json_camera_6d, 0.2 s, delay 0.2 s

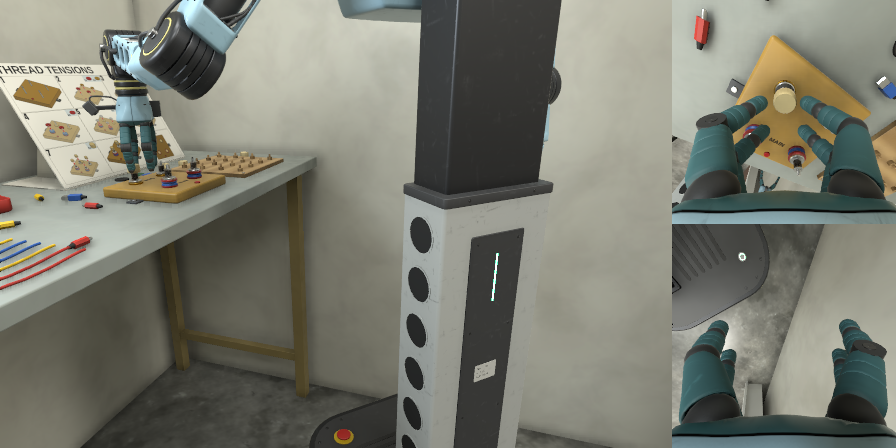R 362 191 1155, -7 86 50, 0 -50 87, 112, tips 19 -66 131, 19 66 131, -19 66 131, -19 -66 131. L -400 -127 940, 1 95 32, -26 -30 92, 33, tips 19 24 131, 19 -25 131, -19 -24 131, -19 24 131. Base. Camera 1076, -1 -95 -31
{"right": {"position": [0.362, 0.191, 1.155], "rotation": [-0.998, -0.063, -0.032, 0.004, -0.501, 0.866], "gripper": 0.112, "thumb": [0.019, -0.066, 0.131], "index": [0.019, 0.066, 0.131], "middle": [-0.019, 0.066, 0.131], "ring": [-0.019, -0.066, 0.131]}, "left": {"position": [-0.400, -0.127, 0.940], "rotation": [-0.965, 0.095, -0.244, -0.261, -0.301, 0.917], "gripper": 0.033, "thumb": [0.019, 0.024, 0.131], "index": [0.019, -0.025, 0.131], "middle": [-0.019, -0.024, 0.131], "ring": [-0.019, 0.024, 0.131]}, "base": [0.000, 0.000, 0.000]}

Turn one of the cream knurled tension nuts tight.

{"right": {"position": [0.362, 0.190, 1.155], "rotation": [-0.998, -0.063, -0.031, 0.005, -0.502, 0.865], "gripper": 0.112, "thumb": [0.019, -0.066, 0.131], "index": [0.019, 0.066, 0.131], "middle": [-0.019, 0.066, 0.131], "ring": [-0.019, -0.066, 0.131]}, "left": {"position": [-0.400, -0.127, 0.943], "rotation": [-0.923, 0.134, -0.360, -0.383, -0.287, 0.878], "gripper": 0.033, "thumb": [0.019, 0.024, 0.131], "index": [0.019, -0.025, 0.131], "middle": [-0.019, -0.024, 0.131], "ring": [-0.019, 0.025, 0.131]}, "base": [0.000, 0.000, 0.000]}
